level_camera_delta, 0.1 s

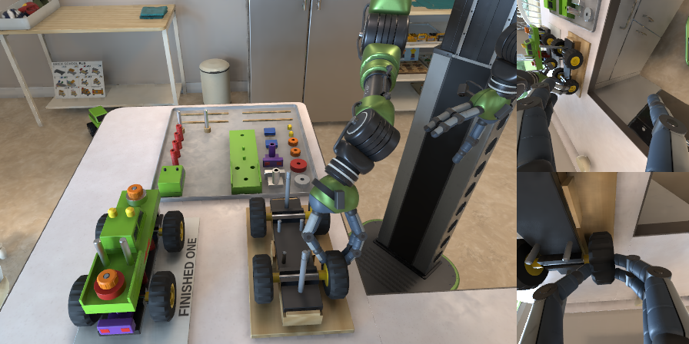R 142 558 442, 4 87 -49, 100 0 8, 26, tips 0 -22 144, 12 21 146, -12 21 146. L 422 467 680, -66 72 -23, 68 69 23, 126, tips 0 75 145, 12 -74 147, -12 -74 147. Base. Camera 1567, 0 63 78, 100 0 0

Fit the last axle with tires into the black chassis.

R500498501500501500486t500506498i500494498m500495498 B500500500
